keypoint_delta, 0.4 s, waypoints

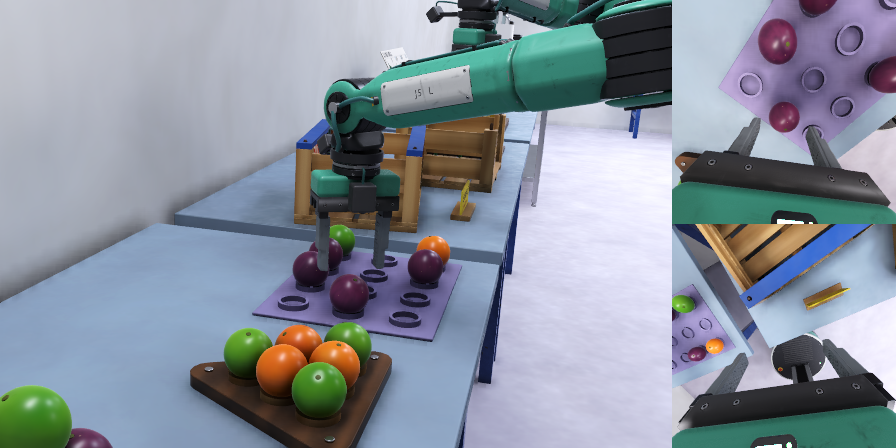R 258 149 1486, 0 100 0, 49 0 87, 110. L 35 331 1021, 0 100 0, 97 0 25, 68. Camera 415, 1 27 96, 100 -4 0

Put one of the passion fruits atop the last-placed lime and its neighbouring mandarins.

R500500500500500500500500500 L499512498502500500502500500
